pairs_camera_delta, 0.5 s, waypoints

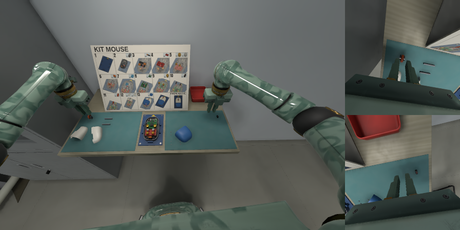R 197 -26 583, 0 63 78, 100 -4 3, 16. L -432 -13 574, 0 64 77, 100 -1 1, 17. Base. Head -6 51. Camera 487, 0 -63 -77

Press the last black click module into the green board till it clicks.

R: position x=+42 y=-4 z=+3 rotation rx=+0.0 ry=-0.3 rz=-0.3 | L: position x=+0 y=+1 z=+0 | base forward=+0 left=+0 turn_left=+0.0
